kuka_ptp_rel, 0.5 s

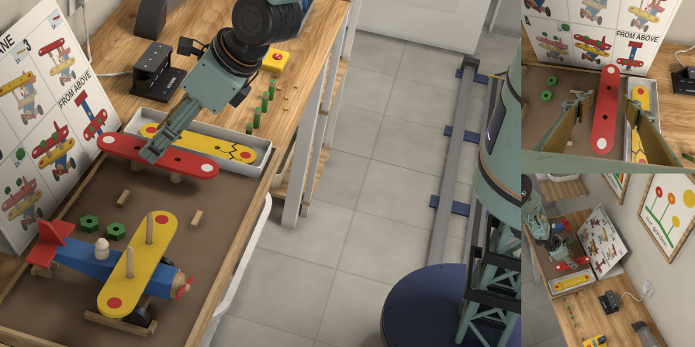R joints -35 47 118 62 -19 -28, 743 375 110, 49 -2 -87, -4 -100 0, 73. Torso joints 210. Camera 352 1591 1076, 13 -77 -63, -96 -25 12

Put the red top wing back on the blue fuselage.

PTP_REL {A1 0.01, A2 2.56, A3 -0.32, A4 -5.28, A5 -1.11, A6 5.62}
